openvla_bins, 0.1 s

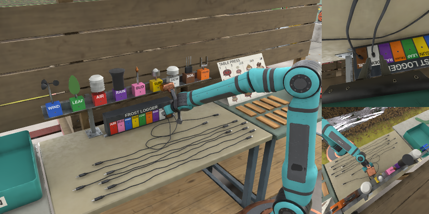R 28 33 1498, -42 27 86, -82 28 -49, 23. Camera 768, -4 -90 -44

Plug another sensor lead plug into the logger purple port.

127 128 117 125 119 122 54
